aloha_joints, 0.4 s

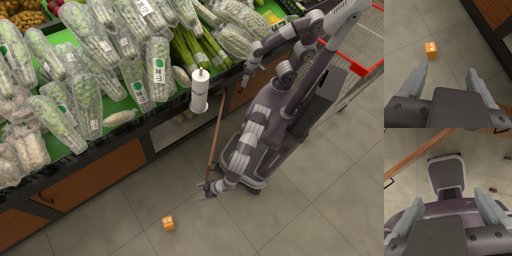R joints -40 -15 12 130 0 53 40, 231 -43 982, 0 0 -100, 0 -100 0, 94. L joints 96 69 13 102 -60 -43 -6, 148 590 631, 55 34 -76, 52 -85 0, 72. Torso joints 604. Camera -2 928 1980, 28 -43 -86, -83 -56 2
[1.681, 1.198, 0.227, 1.788, -1.054, -0.744, -0.101, 0.76, -0.701, -0.257, 0.211, 2.265, 0.000, 0.922, 0.701, 1.00, 0.604]

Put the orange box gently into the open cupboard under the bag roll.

[1.596, 1.252, 0.158, 1.630, -1.017, -0.861, 0.111, 0.92, -0.700, -0.257, 0.211, 2.265, 0.000, 0.923, 0.700, 1.00, 0.604]
